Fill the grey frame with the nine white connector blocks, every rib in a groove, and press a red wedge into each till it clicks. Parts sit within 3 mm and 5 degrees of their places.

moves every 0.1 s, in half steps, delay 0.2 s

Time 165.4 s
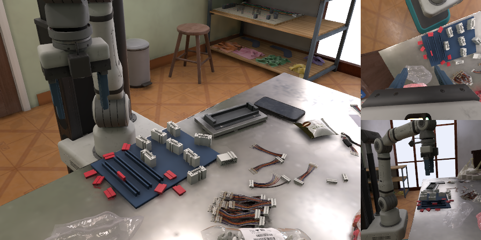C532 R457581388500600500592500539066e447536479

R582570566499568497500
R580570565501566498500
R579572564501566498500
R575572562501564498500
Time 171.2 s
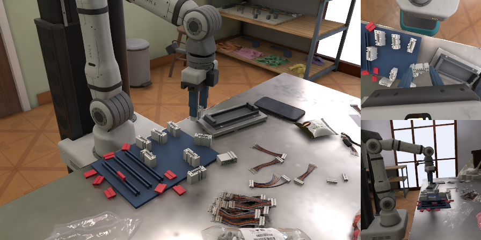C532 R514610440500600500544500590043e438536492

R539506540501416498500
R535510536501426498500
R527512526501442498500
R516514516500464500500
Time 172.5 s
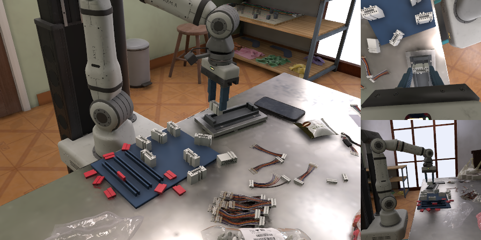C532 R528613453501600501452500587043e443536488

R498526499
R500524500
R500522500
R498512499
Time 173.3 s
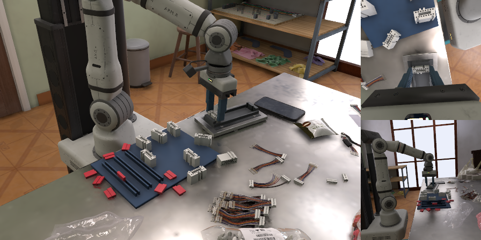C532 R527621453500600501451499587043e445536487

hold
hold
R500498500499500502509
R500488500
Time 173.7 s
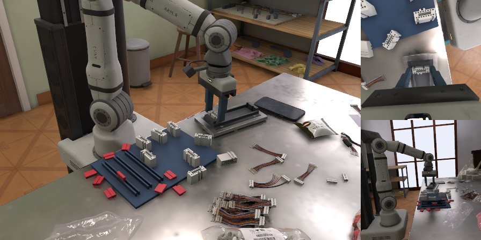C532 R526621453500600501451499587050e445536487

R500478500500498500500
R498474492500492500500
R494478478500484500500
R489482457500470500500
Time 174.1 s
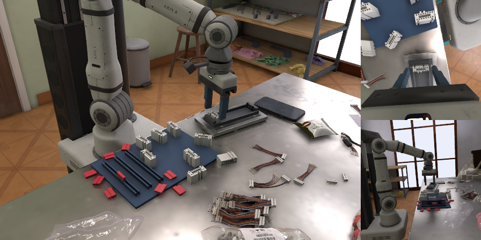C532 R526618453500600501450499587059e444536487

R483486440500458500500
R478492424500446500500
R475498413498438499500
R475500408498434499500
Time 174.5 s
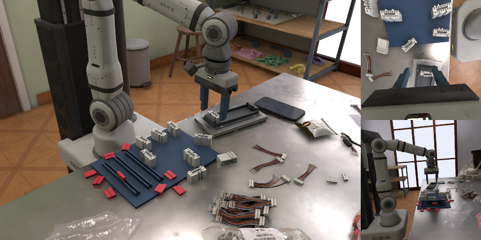C532 R523615443500600501430499572059e445536487

R474504407498432499500
R474508407498432499500
R474510407498432499500
R475514406498432499500
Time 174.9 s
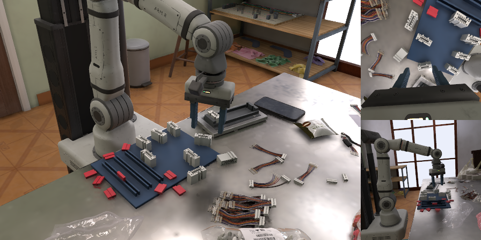C532 R518615423501600501405500530059e449536484

R475518408498434499500
R479520422498442499500
R481520439498454499500
R487522461497470501500
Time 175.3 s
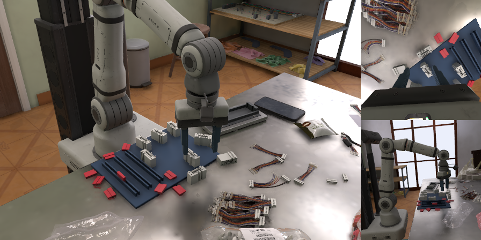C532 R512618404501600501402502482059e455537475

R495524476497484501500
R499524490500494500500
R499522497500498500500
R499512502
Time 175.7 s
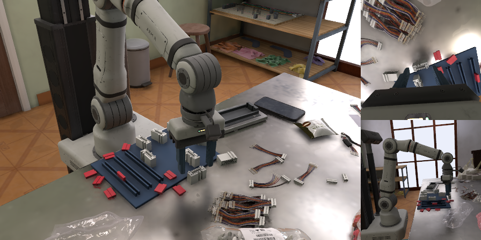C532 R510623396501600501407501463059e458538469

hold
R500500500
hold
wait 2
R501500503
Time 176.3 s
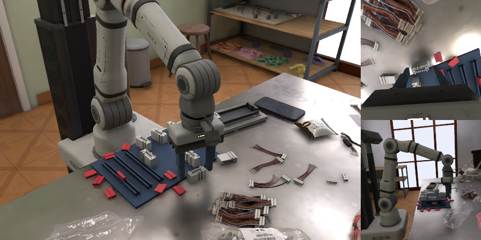C532 R510626396501600501407501463059e458538468

R501500503500500500460
R499500502500500500460
R500500500500500500460
R500498500
R500498500500500500460
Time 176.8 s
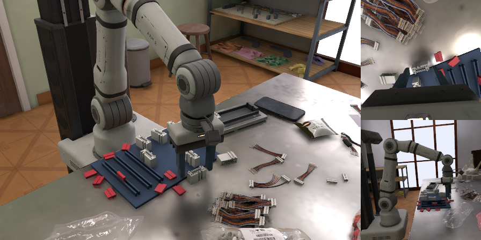C532 R510626397501600501407501463059e458538469

R500500500500500500490
R500498500500500500490
R500488500500500500490
R499472502
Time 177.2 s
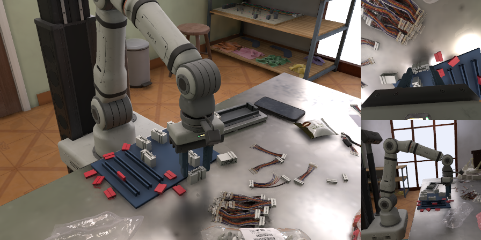C532 R510626397501600501407501463045e458538469

R501456507500504500500
R506446515500512500500
R514446537500528500500
R520452562500544500500
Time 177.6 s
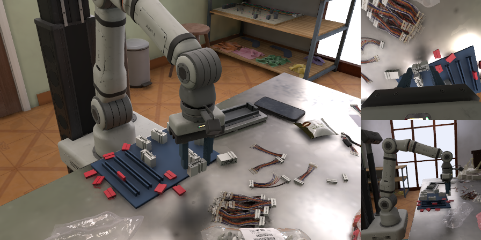C532 R510619398501600500406501465045e457538470

R527460584502558501500
R532470594502566501500
R534478599502570501500
R533486601502570501500
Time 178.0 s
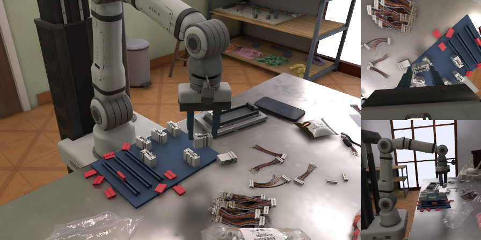C532 R515609412501600500400501500045e453536478

R532494598502570501500
R532500598503570499500
R533504596503568499500
R532512594503566499500
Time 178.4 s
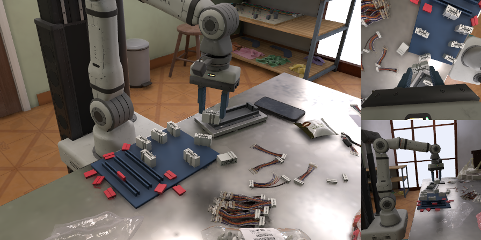C532 R522607433500600500413500549045e448536485

R529520580503556499500
R520524564503544499500
R514526540502528501500
R507524520502516501500
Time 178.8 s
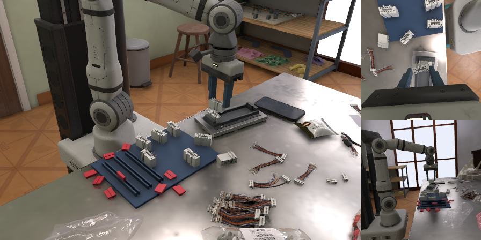C532 R529610451500600500442500582045e445536487

R503514506
R501504503
hold
hold
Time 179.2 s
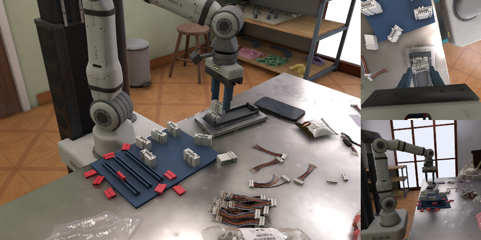C532 R530613455500600501452499587045e445536487

hold
R500502500498508499500
R503504499498518499500
R504506500499524497500
R506508501499526497500
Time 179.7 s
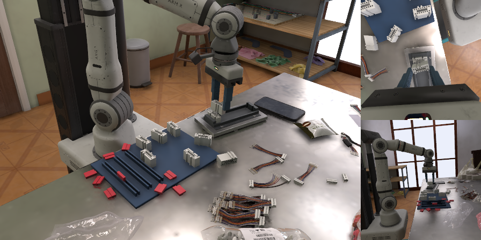C532 R530614455500600501455500589045e445536487

R502512501498518499500
R500518500500508500500
R500522500
R500526500
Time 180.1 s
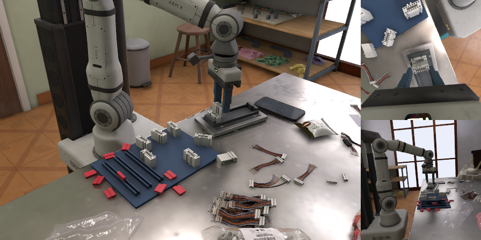C532 R531616455501600500469501595045e445536487

R500522500
R500516500
R500510500
hold
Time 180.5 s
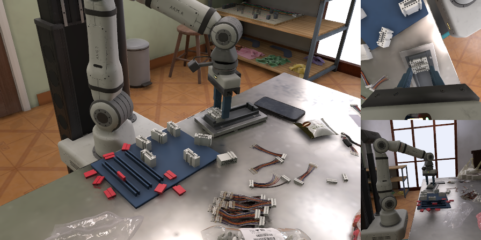C532 R531621455501600500469500595045e447536486

hold
R500500500500500500510
R500500500500500500505
hold
hold
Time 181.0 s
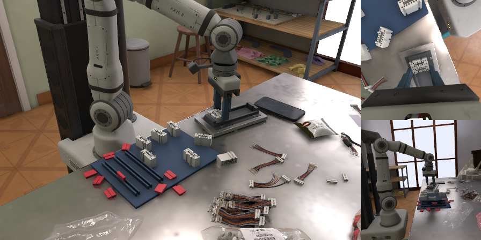C532 R531622455501600500469500595046e447536486

hold
hold
R500498500500500500505
R500490500
R498480499500502500500
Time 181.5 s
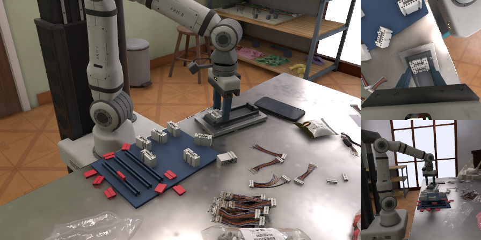C532 R531622455501600500469500595050e447536486

R495476497500510500500
R491476495500524500500
R482480492500544500500
R474486490500562500500
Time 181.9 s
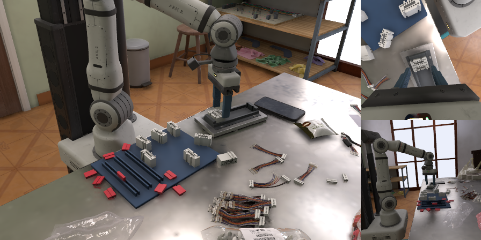C532 R531618455501600500472500596055e446536487

R467490489499576502500
R465492485499582502500
R465494485500586500500
R464498487502586501500
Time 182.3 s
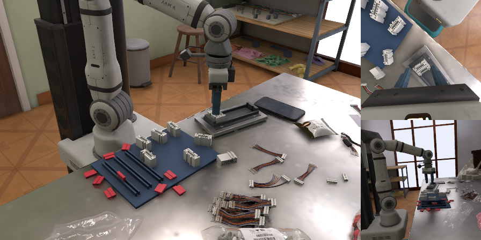C532 R526615453501600499515500599055e441536488

R464498487502586501500
R465500485500586500500
R464502487500586500500
R464502487502584501500
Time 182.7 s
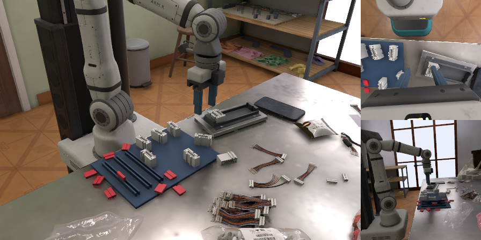C532 R518614450500600500571500571055e437536491

R464502487502584501500
R465504485499586502500
R465506485500586500500
R465508485500586500500
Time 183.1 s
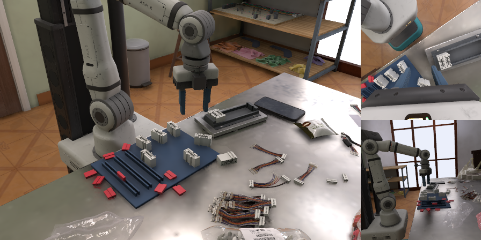C532 R510615447500600501599500515055e433537495

R464508487500586500500
R466510488502584501500
R470512488500574500500
R476516489500562500500
